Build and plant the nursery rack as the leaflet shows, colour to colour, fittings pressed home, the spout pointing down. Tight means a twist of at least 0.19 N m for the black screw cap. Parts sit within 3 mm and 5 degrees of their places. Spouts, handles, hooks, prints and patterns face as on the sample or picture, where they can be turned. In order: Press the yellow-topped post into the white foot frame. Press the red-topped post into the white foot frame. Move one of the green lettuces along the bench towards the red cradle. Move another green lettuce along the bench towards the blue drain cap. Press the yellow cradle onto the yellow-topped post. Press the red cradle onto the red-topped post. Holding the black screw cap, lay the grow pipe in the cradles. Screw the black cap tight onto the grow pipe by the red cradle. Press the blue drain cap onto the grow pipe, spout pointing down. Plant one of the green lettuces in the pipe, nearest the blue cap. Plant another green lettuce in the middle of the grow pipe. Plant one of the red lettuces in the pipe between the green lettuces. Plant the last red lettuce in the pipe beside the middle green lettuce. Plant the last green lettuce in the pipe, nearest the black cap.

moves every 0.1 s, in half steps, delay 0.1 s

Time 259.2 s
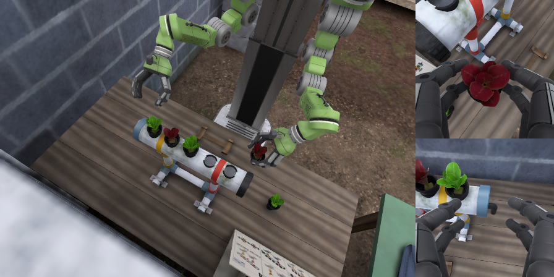C561 R465671386471562427407500537065t519460647i518541647m482541647r482459647e531669480 L561687342438578493489501599044t518530647i518470646m482469647r482531647e623674413

L424418492500514500500
L422420489500514500500m500506499r500494499
L418424486500516500500
L414432482498516501500
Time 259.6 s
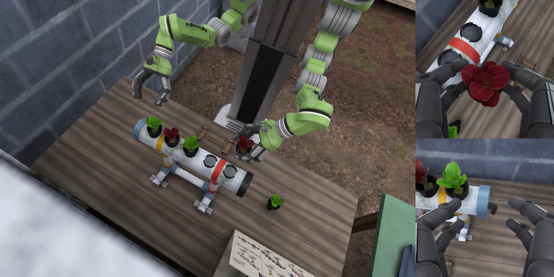C561 R465671386471562427407500537065t519460647i518541647m482541647r482459647e531669480 L544671340438579500500500600044t518530647i518470646m482469647r482531647e613661402

L411442476498516501500
L413458471498516501500
L422474471496514502500
L442488476496510502500
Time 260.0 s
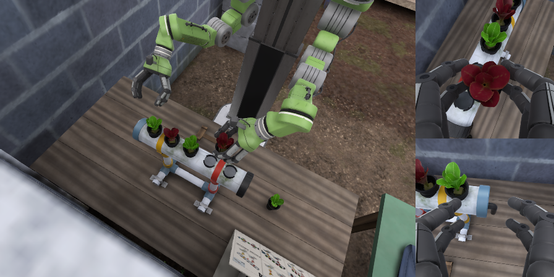C561 R465671386471562427407500537065t519460647i518541647m482541647r482459647e531669480 L525661334439579508513500599044t518530647i518470646m482469647r482531647e601644392

L465496484499506503500m500507498
L486498494499502503500r500493498
hold
Lr500493499
